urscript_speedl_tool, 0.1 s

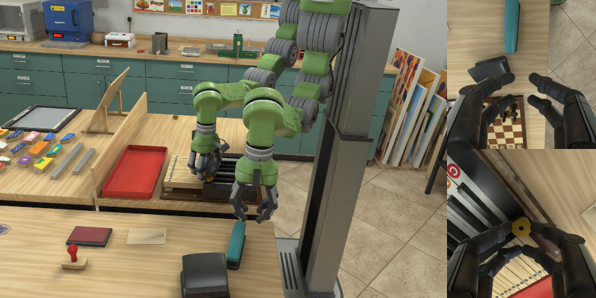R -28 590 999, 0 100 0, -64 0 -76, 21, tips 19 -18 147, 18 19 146, -18 7 143, -18 -6 143. L 95 505 691, 0 100 0, 99 0 -12, 18, tips 19 17 147, 18 -17 146, -18 -17 146, -18 17 146. Base. Camera 677, 2 45 89, 100 -6 0

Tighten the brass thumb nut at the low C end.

speedl(in_tool([-0.002, -0.012, -0.001, 0.01, 0.00, 0.87]), a=5) # right
rq_move(243) # right
set_thumb([0.000, -0.047, 0.011]) # right
set_index([0.010, 0.060, 0.020]) # right
set_middle([0.000, 0.000, 0.000]) # right
set_ring([0.000, -0.014, 0.012]) # right
speedl(in_tool([0.000, 0.000, 0.000, 0.00, 0.00, 0.00]), a=5) # left
rq_move(218) # left
set_thumb([0.000, 0.000, 0.000]) # left
set_index([0.000, 0.000, 0.000]) # left
set_middle([0.000, 0.000, 0.000]) # left
set_ring([0.000, 0.000, 0.000]) # left
set_base([0.000, 0.000, 0.00])
